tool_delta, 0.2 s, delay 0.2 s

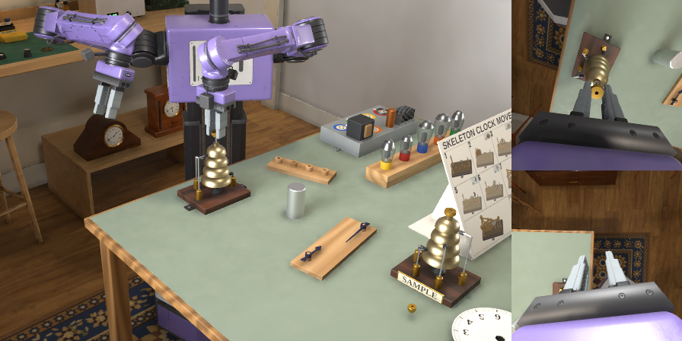R -368 659 1520, -24 91 -33, -80 0 60, 34. L -85 714 1537, 0 100 0, 79 0 -61, 23. Base. Camera 917, 1 47 88, 100 -3 0

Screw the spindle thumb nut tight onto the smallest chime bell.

R500500500 L501500511500500500478
